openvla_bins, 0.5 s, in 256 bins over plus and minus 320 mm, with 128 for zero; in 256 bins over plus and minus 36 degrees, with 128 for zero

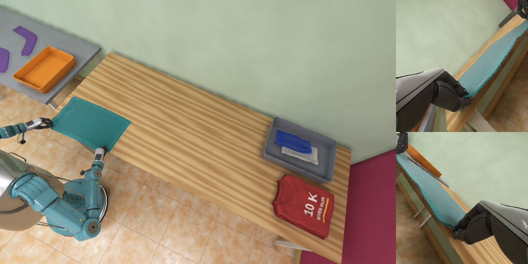R -618 129 1310, -7 -7 100, 5 -100 -7, 0, tips 16 36 125, 21 50 126, 3 51 126. L -1014 -48 1363, 29 9 95, -68 72 14, 0, tips 16 -37 125, 22 -51 126, 6 -51 125. Base. Camera 1296, 8 -44 -90

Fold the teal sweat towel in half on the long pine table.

129 123 123 121 129 130 0 128 128 128 128 128 128 128 128 128 129 124 122 124 124 127 0 128 128 128 128 128 128 128 128 128 128 128 128
